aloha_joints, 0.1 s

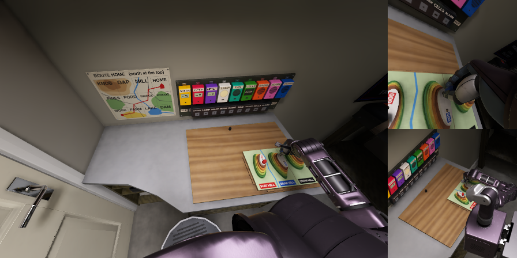R joints -35 49 34 106 30 -65 47, 305 -537 117, 0 0 -100, 64 -77 0, 8, tips 13 28 104, 18 47 106, 4 50 106, -10 42 102, -23 44 92. Torso joints 783. Base. Head -17 50. Camera 123 -26 680, 62 -19 -77, -29 -96 0
[-0.614, 0.853, 0.602, 1.849, 0.524, -1.127, 0.825, 0.10, 0.013, 0.028, 0.104, 0.018, 0.047, 0.106, 0.004, 0.050, 0.106, -0.010, 0.042, 0.102, -0.023, 0.044, 0.092, 0.783, 0.000, 0.000, 0.000, -0.297, 0.871]

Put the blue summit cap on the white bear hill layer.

[-0.605, 0.851, 0.585, 1.834, 0.520, -1.120, 0.824, 0.00, 0.014, 0.042, 0.100, 0.017, 0.039, 0.102, 0.004, 0.043, 0.103, -0.010, 0.042, 0.102, -0.023, 0.044, 0.092, 0.783, 0.000, 0.000, 0.000, -0.296, 0.871]
